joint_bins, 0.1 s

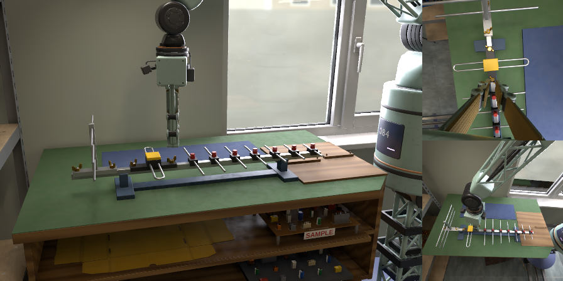R joints 0 49 95 0 35 11, 868 -5 949, 1 0 -100, -20 -98 0, 18. Torso joints 223. Base. Camera 1039 1135 1293, -23 -93 -29, -97 24 0

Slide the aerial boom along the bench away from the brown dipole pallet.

128 127 132 128 124 116 26 128 128 128 128
